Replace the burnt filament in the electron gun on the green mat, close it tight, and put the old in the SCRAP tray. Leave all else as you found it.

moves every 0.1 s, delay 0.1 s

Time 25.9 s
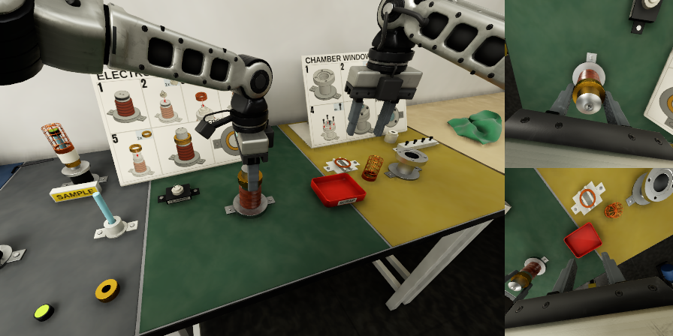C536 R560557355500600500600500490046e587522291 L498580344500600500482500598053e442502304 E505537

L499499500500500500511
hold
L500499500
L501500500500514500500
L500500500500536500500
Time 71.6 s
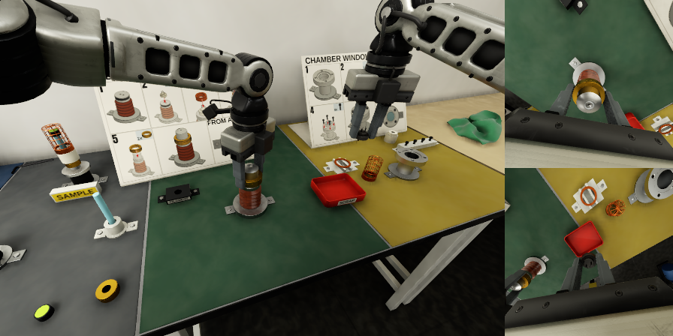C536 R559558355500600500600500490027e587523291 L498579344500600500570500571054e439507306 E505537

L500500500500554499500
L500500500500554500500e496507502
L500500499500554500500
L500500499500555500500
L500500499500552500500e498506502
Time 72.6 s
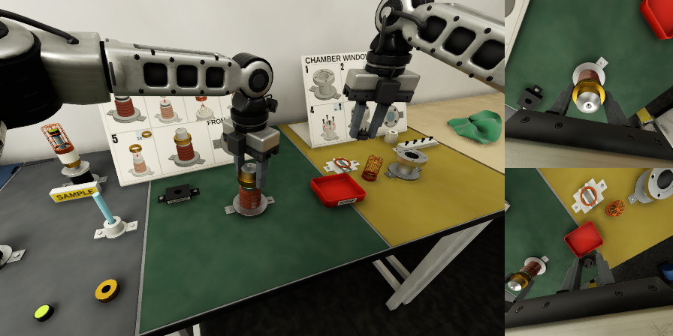C536 R559558355500600500600500490027e587523291 L498579344500600500566500425054e436514308 E505537

L499500500499520500500e500500500
L499500500500533500500
L499500500500544500500
L499500500500538500500
L499500500500526500500
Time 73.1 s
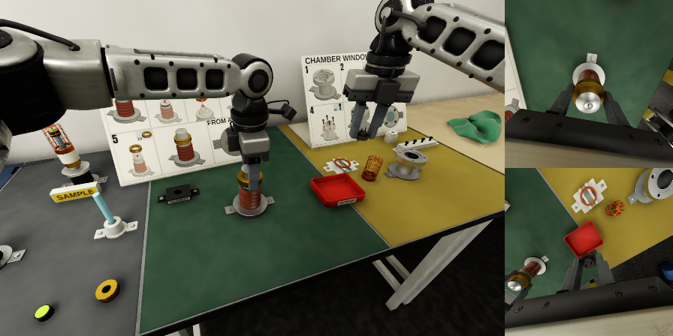C536 R559558355500600500600500490027e587523291 L498579344500600500513500401054e436517309 E505537

L499500500500519500500e501499500
L499500500500518500500
L499500500500518500500
L499500500500520500500
L499500500500533500500
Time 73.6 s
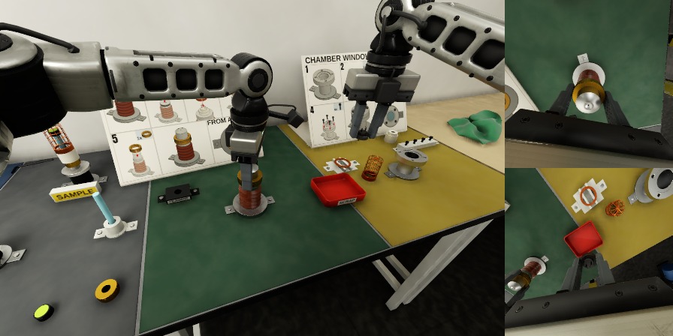C536 R559558355500600500600500490027e587523291 L498579344500600500475500403054e435517309 E505537

L499500500500547500500e500503501
L499500500500553501500
L499500500500554501500
L499500501500554500500e500503501
L499500501500555500500
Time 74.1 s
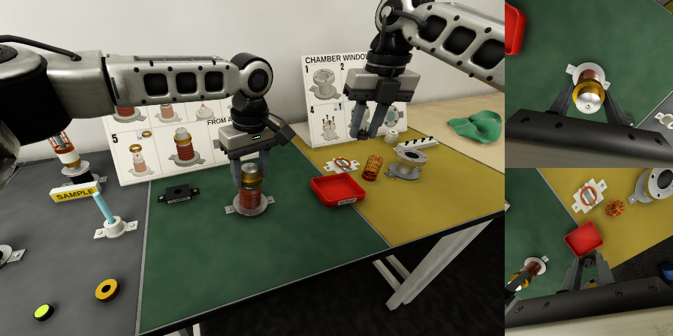C536 R559558355500600500600500490027e587523291 L498579344500600500408500460054e435520310 E505537

L500500501500555500500
L500500501500554500500e499503500
L500500501500554500500
L500500501500551500500
L500500501501532500500
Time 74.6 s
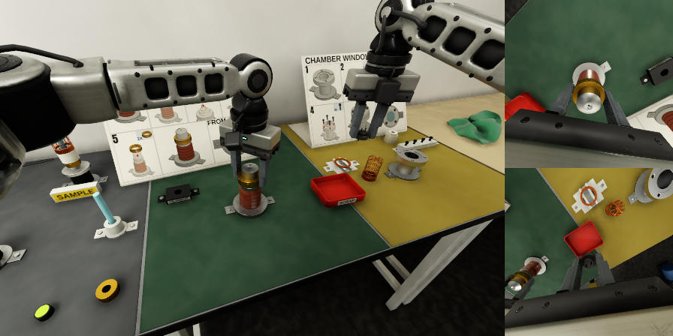C536 R559558355500600500600500490027e587523291 L498579344500600500419500559054e435522310 E505537

hold
hold
L500500501500500500500
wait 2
L500500501500500500510
hold
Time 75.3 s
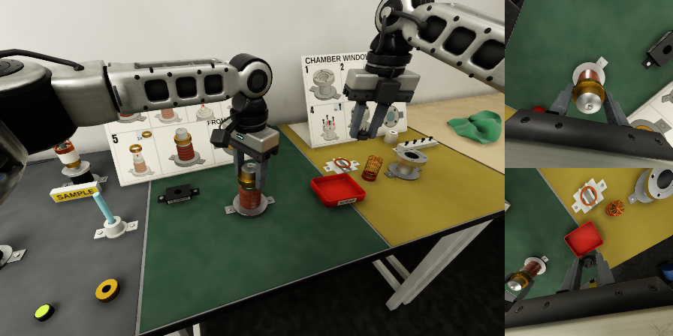C536 R559558355500600500600500490027e587523291 L498579344500600500431500573054e434524310 E505537

hold
L501500499
L501500499500496500500
L500500499500477500500e500494499
L500500500500457500500
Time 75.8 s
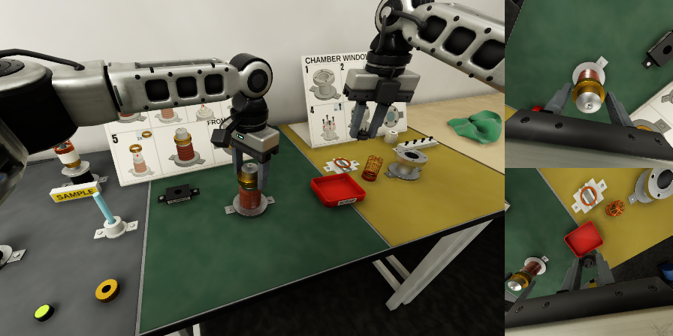C536 R559558355500600500600500490027e587523291 L498579344500600500430500571064e435524310 E505537

L500500500500448500500
L500500500500447500500e500496499
L500500500500447500500
L500499500500447500500
L500500500500446500500e501494499
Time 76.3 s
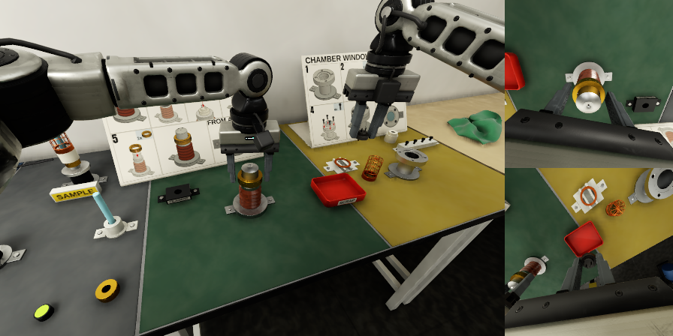C536 R559558355500600500600500490027e587523291 L498579344500600500401500487064e435521310 E505537

L500500500500446500500
L500500500500447500500
L500500500500447500500e502494499
L500500500500447500500
L500500500500447500500e502494499
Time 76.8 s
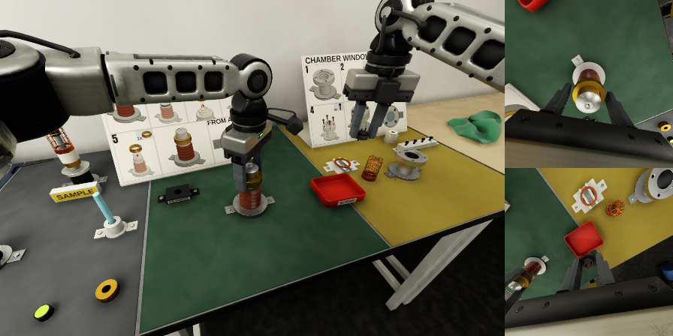C536 R559558355500600500600500490027e587523291 L498579344500600500451500413064e435518309 E505537

L500500500499446500500
L500500500499446500500e502493498
L500500500500447500500
L500499500500447500500
L500500500500447500500e502492498
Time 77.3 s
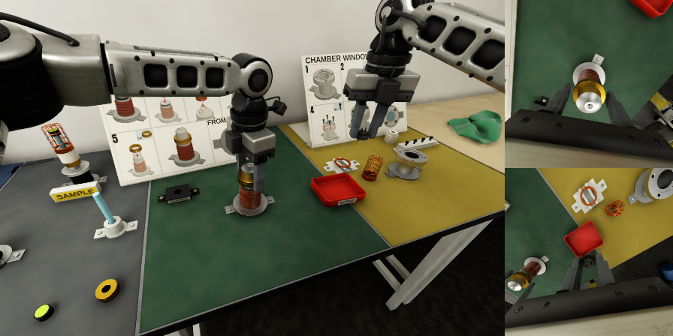C536 R559558355500600500600500490027e587523291 L498579344500600500557500418064e436515309 E505537

L500500500500447500500
L500500500500447500500
L500500500500446500500e502492497
L500500500500446500500
L501500499500447500500e504491497
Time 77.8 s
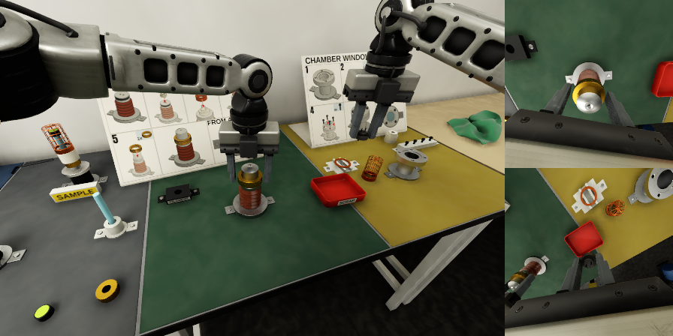C536 R559558355500600500600500490027e587523291 L498579344500600500600500506064e437511307 E505537

L500500500500447500500
L500499500500447500500e504491497
L500500500500447500500
L500500500500447500500e506490496
L500500500500447500500
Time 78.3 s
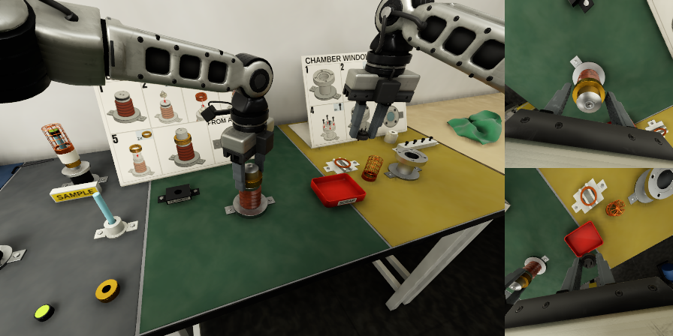C536 R559558355500600500600500490027e587523291 L498579344500600500548500588064e440507306 E505537

L500499500500450500500
L500500500500469500500
hold
L500500500500499500500
hold
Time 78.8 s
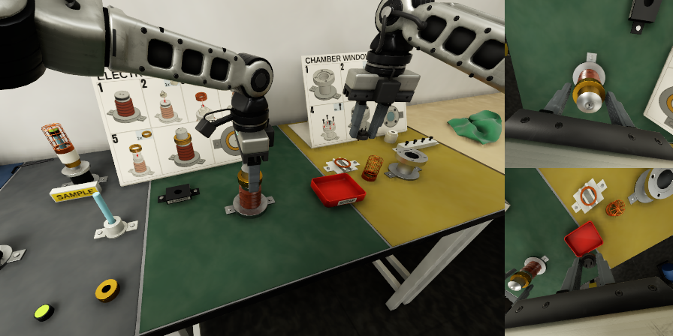C536 R559558355500600500600500490027e587523291 L498579344500600500481500598064e442503305 E505537

L499500500500500500478
hold
hold
hold
L500500500500504500500
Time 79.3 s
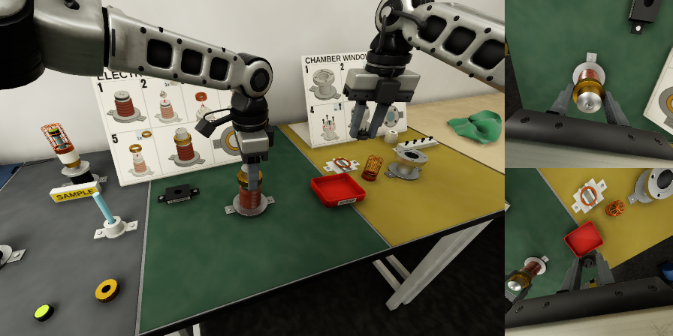C536 R559558355500600500600500490027e587523291 L498579344500600500481500598053e441503305 E505537

L500500500500523500500e499502501
L500501500500542500500
L500501500500551500500
L500501500500553500500e495508503
L500501500500553500500
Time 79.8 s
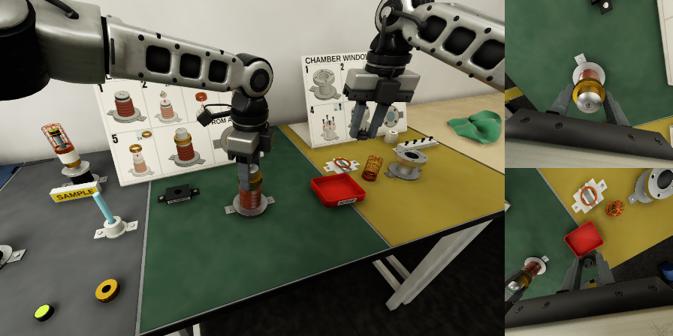C536 R559558355500600500600500490027e587523291 L498579344500600500544500590053e440506306 E505537

L500501500500553500500
L500501500500553500500e496508502
L500501500500553500500
L500501500500553500500
L500501500500551500500e497506502
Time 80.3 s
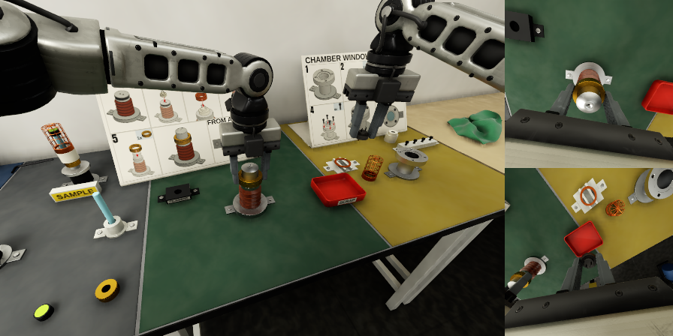C536 R559558355500600500600500490027e587523291 L498579344500600500599500511053e438511307 E505537

L500501500500538500500
L500501500500525500500
L500500500500519500500
L500500500500518500500
L500500500500517500500
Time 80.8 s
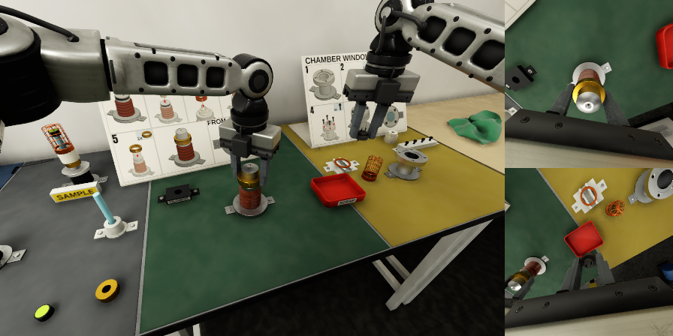C536 R559558355500600500600500490027e587523291 L498579344500600500590500456053e437514308 E505537

L500500500500519500500
L500501500500532500500e499502500
L500501500500546500500
L500501500500552500500
L500501500500553500500e498505501
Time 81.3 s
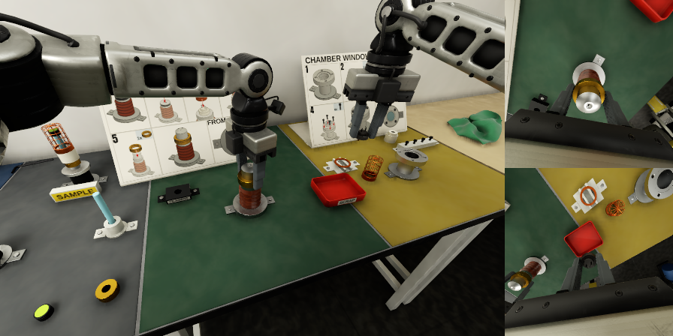C536 R559558355500600500600500490027e587523291 L498579344500600500545500410053e436515309 E505537

L500501500500553500500
L500501500500553500500
L500501500500553500500e499505501
L500501500500551500500
L500501500500539500500
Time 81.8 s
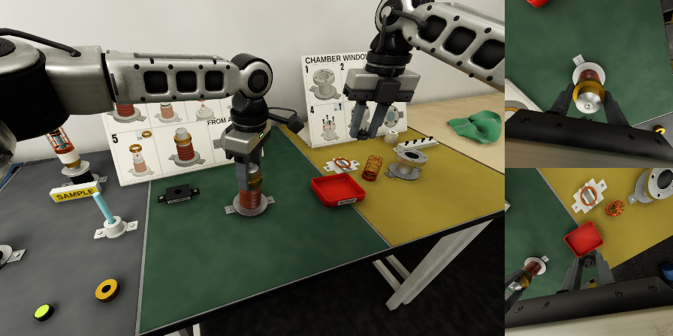C536 R559558355500600500600500490027e587523291 L498579344500600500448500415053e435519309 E505537

L500501500500525500500
L500501500500519500500
L500501500500517500500e501498500
L500501500500517500500
L500501500500518500500
